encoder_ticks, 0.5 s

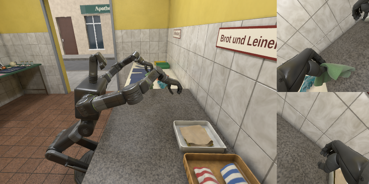R joints 122 18 -94 78 -116 72 -115, 674 -40 173, 24 0 -97, 97 0 24, 26, tips 15 26 124, 21 67 125, 4 67 125, -13 68 122, -28 70 109. L joints 129 70 -84 109 84 -74 32, 526 312 222, 24 -4 -97, -96 17 -24, 0, tips 15 -38 125, 22 -52 126, 4 -52 126, -13 -47 122, -27 -49 109. Torso joints 171. Base. Camera 376 -971 604, 2 91 -41, 100 -3 -3
3436,2255,973,2934,731,2866,741,26,15,26,124,21,67,125,4,67,125,-13,68,122,-28,70,109,3511,2841,1092,3284,2999,1210,2411,0,15,-38,125,22,-52,126,4,-52,126,-13,-47,122,-27,-49,109,171,0,0,2048

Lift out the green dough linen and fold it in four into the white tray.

3436,2302,979,3000,721,2858,771,30,15,24,124,21,69,125,4,69,125,-13,70,122,-28,72,109,3518,2811,1089,3282,2971,1181,2471,0,20,-74,106,19,-31,116,4,-42,120,-13,-46,121,-27,-49,109,171,0,0,2048
